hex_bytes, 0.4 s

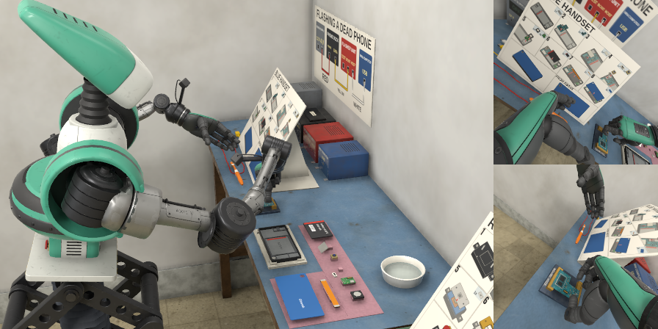R 19 803 1528, 1 100 1, -19 -1 98, 19, tips 16 22 106, 17 69 107, 7 43 74, -10 40 66, -21 39 60. L -101 700 1700, 52 42 -74, -69 -30 -66, 96, tips 15 12 123, 21 -106 124, 4 -106 125, -13 -107 122, -28 -104 102. Base. Camera 842, -2 42 91, 100 4 0

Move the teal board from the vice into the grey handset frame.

7F27F487A7FF814800CDA80C7FA80A7FE8418137FA8018188007F98107F57F3812800800800800800800000800800800800800800800800800800800800800800800800800800
